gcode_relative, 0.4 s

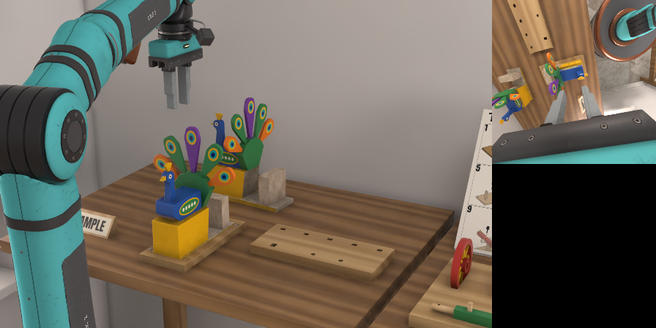R 540 35 334, 0 0 -100, -98 20 0, 30. Base. Camera -848 -605 745, 89 32 -34, 34 -94 -1

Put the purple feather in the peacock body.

M2
